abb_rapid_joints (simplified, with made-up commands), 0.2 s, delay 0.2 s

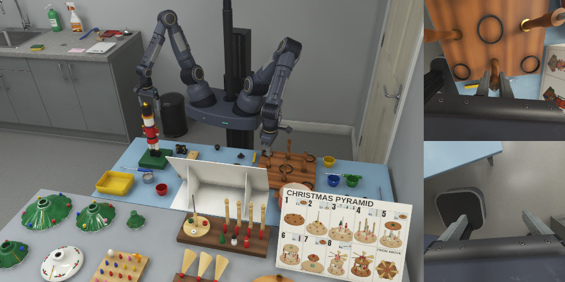R joints 10 2 -23 127 -24 43 -17, 271 -379 891, 0 0 -100, 0 -100 0, 110. L joints 45 23 24 105 -37 51 -90, 398 397 866, 0 0 -100, 100 -1 0, 17. Torso joints 476. Base. Camera 1705 822 1902, -71 -40 -58, -45 89 -6
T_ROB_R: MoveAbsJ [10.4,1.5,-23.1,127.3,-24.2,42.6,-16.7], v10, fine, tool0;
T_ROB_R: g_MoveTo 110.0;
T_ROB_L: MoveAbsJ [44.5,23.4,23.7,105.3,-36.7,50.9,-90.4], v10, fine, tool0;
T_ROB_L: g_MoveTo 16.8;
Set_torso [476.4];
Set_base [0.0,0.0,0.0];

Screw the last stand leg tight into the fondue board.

T_ROB_R: MoveAbsJ [10.4,1.5,-23.1,127.4,-24.2,42.5,-16.7], v10, fine, tool0;
T_ROB_L: MoveAbsJ [52.7,25.3,34.4,105.4,-42.3,53.3,-138.2], v300, fine, tool0;
T_ROB_L: g_MoveTo 0.0;
